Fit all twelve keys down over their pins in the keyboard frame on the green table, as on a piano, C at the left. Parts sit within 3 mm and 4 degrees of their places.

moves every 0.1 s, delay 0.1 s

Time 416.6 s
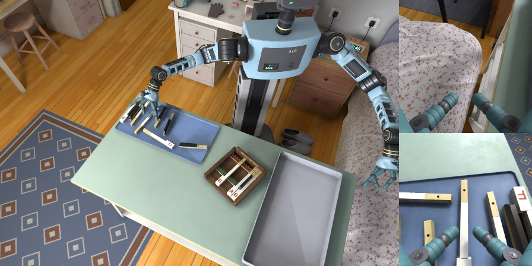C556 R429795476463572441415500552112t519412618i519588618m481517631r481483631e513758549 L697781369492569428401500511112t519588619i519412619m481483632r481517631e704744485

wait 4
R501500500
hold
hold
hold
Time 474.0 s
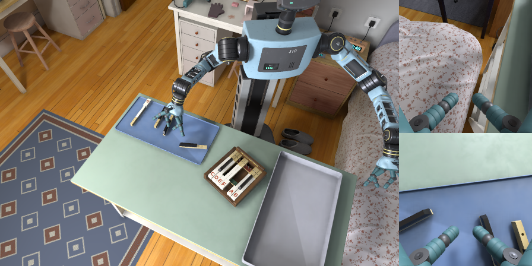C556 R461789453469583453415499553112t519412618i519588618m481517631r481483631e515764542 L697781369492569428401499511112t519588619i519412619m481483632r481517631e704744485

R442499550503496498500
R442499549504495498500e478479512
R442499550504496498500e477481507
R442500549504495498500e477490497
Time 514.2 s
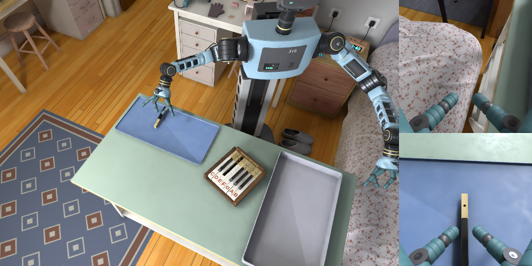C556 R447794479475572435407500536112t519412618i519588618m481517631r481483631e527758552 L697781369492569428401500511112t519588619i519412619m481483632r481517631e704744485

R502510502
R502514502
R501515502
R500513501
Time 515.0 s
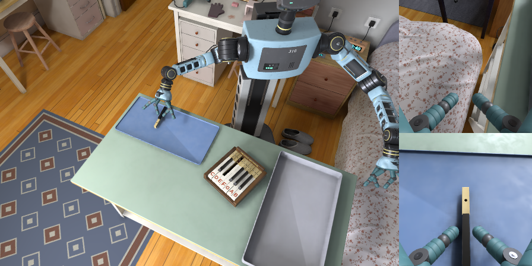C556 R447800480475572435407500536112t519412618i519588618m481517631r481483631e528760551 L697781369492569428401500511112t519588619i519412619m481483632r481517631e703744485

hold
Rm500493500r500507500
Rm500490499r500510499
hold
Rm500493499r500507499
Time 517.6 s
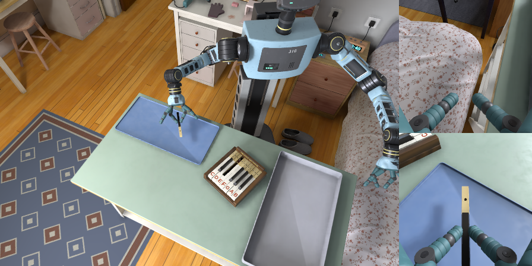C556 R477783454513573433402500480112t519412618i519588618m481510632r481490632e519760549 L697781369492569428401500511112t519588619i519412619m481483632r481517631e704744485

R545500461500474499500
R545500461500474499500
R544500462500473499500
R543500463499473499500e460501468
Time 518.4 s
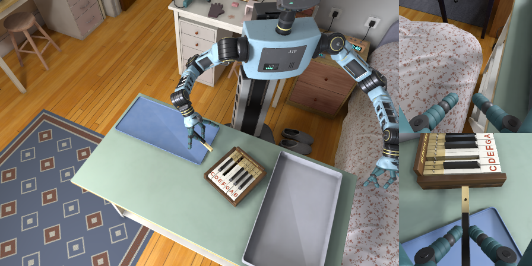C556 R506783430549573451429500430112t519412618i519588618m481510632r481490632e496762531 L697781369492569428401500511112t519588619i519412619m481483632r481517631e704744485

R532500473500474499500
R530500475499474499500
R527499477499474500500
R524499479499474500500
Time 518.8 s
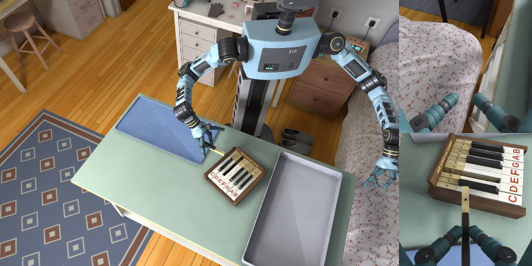C556 R517783422561572468452501412112t519412618i519588618m481510632r481490632e487761516 L697781369492569428401500511112t519588619i519412619m481483632r481517631e704744485

R521499481500474500500
R519499483500475500500
R517499485500475500500
R516499487499475500500
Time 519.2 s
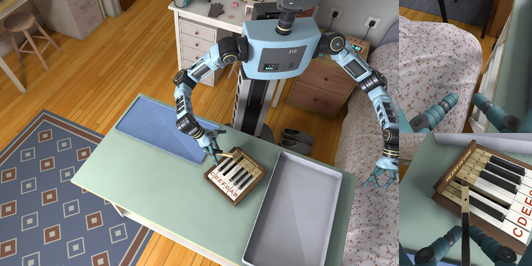C556 R524783416568572487480501402112t519412618i519588618m481510632r481490632e482758500 L697781369492569428401500511112t519588619i519412619m481483632r481517631e704744485

R515499488499475500500
R514499488499475500500
R514499488500475500500
R515499488500474500500
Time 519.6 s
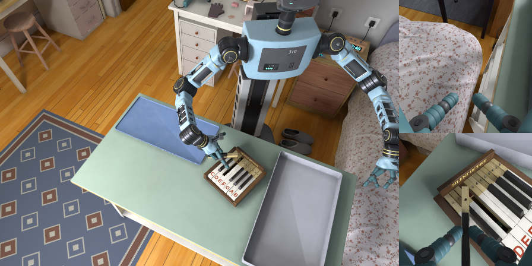C556 R529783412569572506508501400112t519412618i519588618m481510632r481490632e483756485 L697781369492569428401500511112t519588619i519412619m481483632r481517631e704744485

R515499489500474500500e512487455
R515499489499474500500e511481456
R514499489499475500500e511478458
R513499489499476500500e515478458
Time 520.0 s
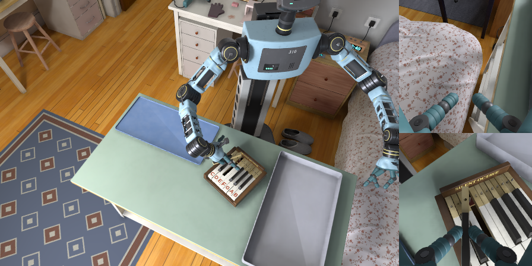C556 R534784408564572527537501407112t519412618i519588618m481510632r481490632e487753471 L697781369492569428401500511112t519588619i519412619m481483632r481517631e704744486

R513500489500477500500e519480461
R513502491500478500500e521482464
R512504493500481501500e521485470
R511507496499485501500e517488477
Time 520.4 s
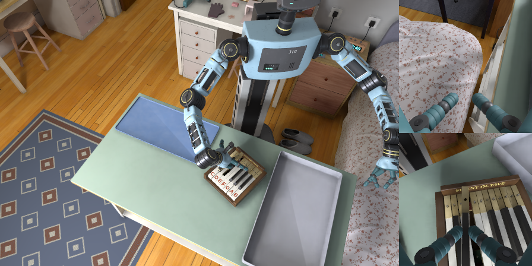C556 R539784405555572543560501420112t519412618i519588618m481510632r481490632e493746458 L697781369492569428401500511112t519588619i519412619m481483632r481517631e704744486

R508508499499490501500e512493485
R506509501499494500500
R503506502
hold
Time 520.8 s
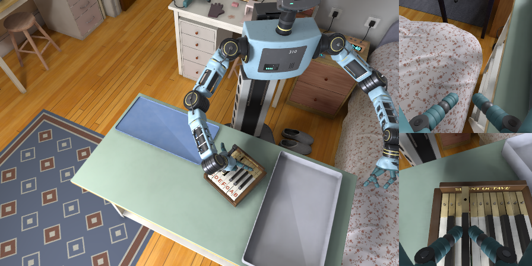C556 R541787404549572548569501428112t519412618i519588618m481510632r481490632e497743453 L697781369492569428401500511112t519588619i519412619m481483632r481517631e704744486

hold
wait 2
R501500502
R502501502499500501500
R502502502
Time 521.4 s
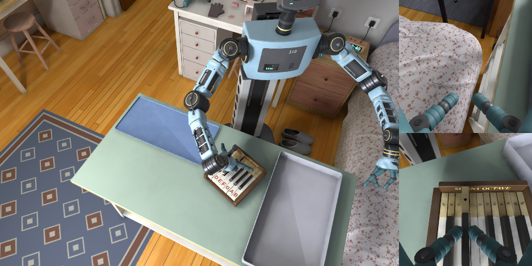C556 R541787404549572548570501428112t519412618i519588618m481510632r481490632e497743453 L697781369492569428401500511112t519588619i519412619m481483632r481517631e704744486

R501503502498500501500
R500503502498500501500
R500504502
R500503502499500501500
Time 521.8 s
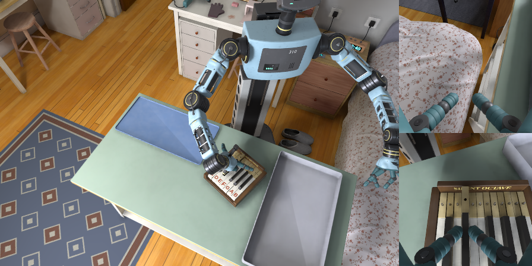C556 R542788404548574547570500428112t519412618i519588618m481510632r481490632e497744453 L697781369492569428401500511112t519588619i519412619m481483632r481517631e704744486

R500503501
R500503501
R500504501
R499505501
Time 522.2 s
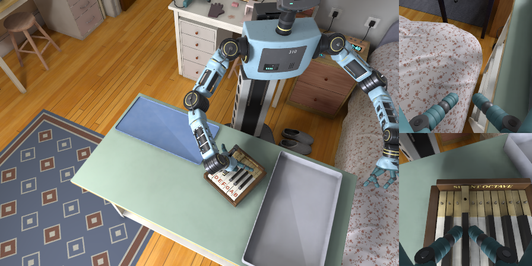C556 R542790404548574547570500428112t519412618i519588618m481510632r481490632e497744453 L697781369492569428401500511112t519588619i519412619m481483632r481517631e704744486

R499506501501500499500
R499506501
R500505501
R500503501
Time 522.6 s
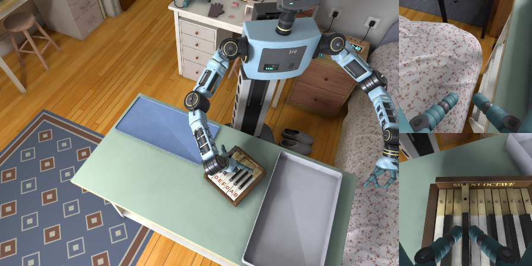C556 R542792404548574547570500428112t519412618i519588618m481510632r481490632e498745453 L697781369492569428401500511112t519588619i519412619m481483632r481517631e704744486

hold
hold
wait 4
R500499502
hold
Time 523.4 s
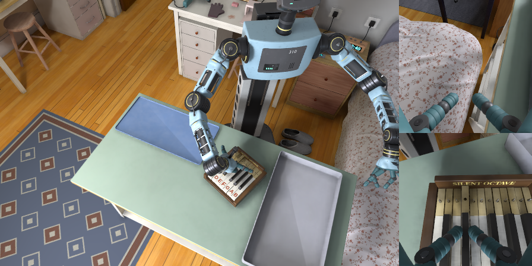C556 R542793404548574547570500428112t519412618i519588618m481510632r481490632e498745453 L697781369492569428401500511112t519588619i519412619m481483632r481517631e704744486

hold
hold
Rm500507500r500493500
Rm500509499r500491499
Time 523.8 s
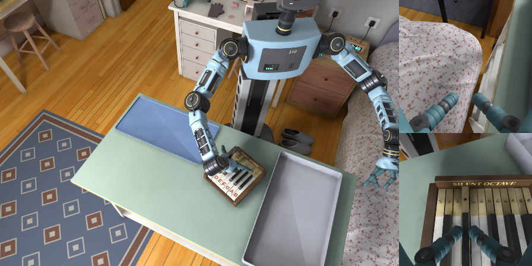C556 R542792405548574547570500428112t519412618i519588618m481510632r481489632e498745453 L697781369492569428401500511112t519588619i519412619m481483632r481517631e704744486

hold
Rm500507499r500493499
Rm500501500r500499500
Rm500499500r500502500
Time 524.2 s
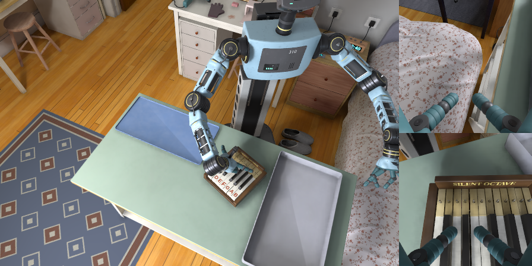C556 R542792405548574547570500428112t519412618i519588618m481519631r481481631e498745453 L697781369492569428401500511112t519588619i519412619m481483632r481517631e704744486

Rm500498500
Rm500498500
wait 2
R499494501t500527512i500466513m500532500r500468500
R499487501t500534513m500532500
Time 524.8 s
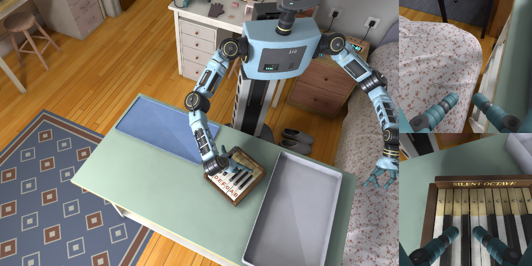C556 R542792405548574547570500428112t519412618i519588618m481517631r481483631e498745453 L697781369492569428401500511112t519588619i519412619m481483632r481517631e704744486

R499472501t500528509
R500459502t500517502i500482502e490482496
R500446502t500503501i500494502m500498500r500502500e485470494
R500439501t500513502i500478503m500477499r500523499e484463493
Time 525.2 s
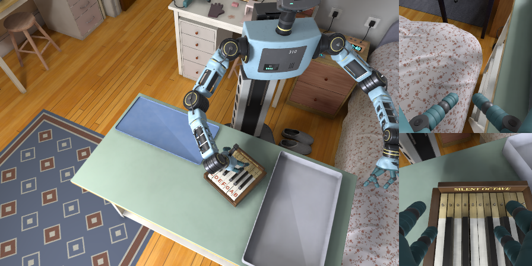C556 R542786405548574547570500428093t519446631i519555631m481547631r481453631e496743453 L697781369492569428401500511112t519588619i519412619m481483632r481517631e704744486

R499441501t500504500i500494500m500496500r500504500e488465492
R499448501501500499500t500516499i500477498m500482498r500517498e492469493
R499461502t500498499i500506498m500514500r500486500e495477495
R500473502r500487500e499486495
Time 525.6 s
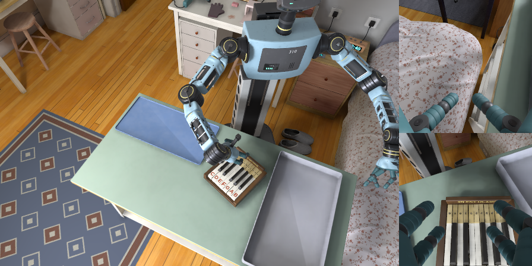C556 R542767405548574547570500428069t519456632i519541632m481535631r481465631e491732451 L697781369492569428401500511112t519588619i519412619m481483632r481517631e704744486

R500485502m500515500
Rm500507499r500493499
hold
hold
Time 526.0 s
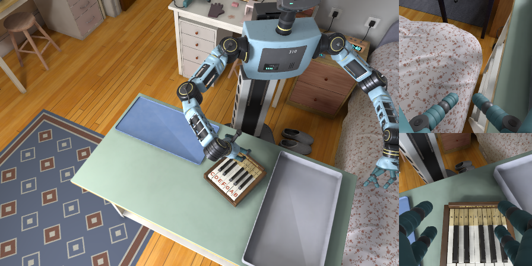C556 R542760405549573548570501428079t519452631i519548631m481547632r481453632e490728451 L697781369492569428401500511112t519588619i519412619m481483632r481517631e704744486

hold
hold
hold
hold
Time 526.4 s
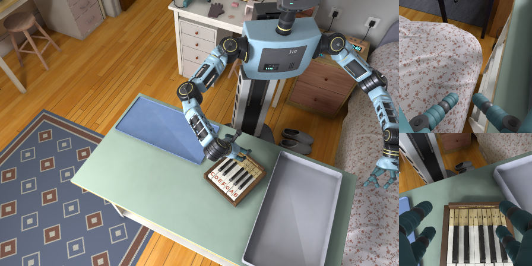C556 R542760405549573548570500428080t519452631i519548631m481548631r481452631e490728451 L697781369492569428401500511112t519588619i519412619m481483632r481517631e704744486

hold
hold
hold
hold
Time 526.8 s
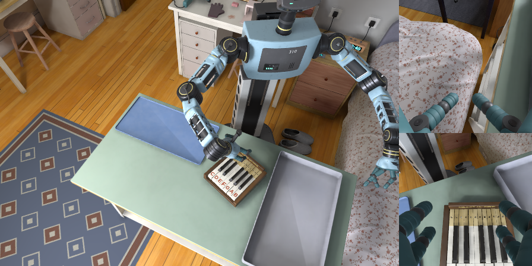C556 R542760405549573548570500428080t519452631i519548631m481548631r481452631e490728451 L697781369492569428401500511112t519588619i519412619m481483632r481517631e704744486

done
